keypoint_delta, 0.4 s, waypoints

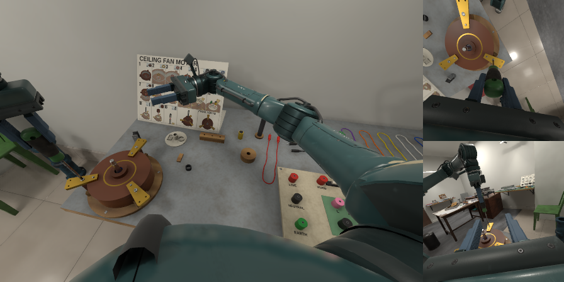R -178 253 439, -89 0 -45, -45 -1 89, 48. L -395 256 255, 0 100 0, -84 -1 -54, 32. Base. Head -18 46. Camera 507, 0 72 70, 100 0 0

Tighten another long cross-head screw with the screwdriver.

R499499499500503502500503502 L498503501526500537475500464 B500500500
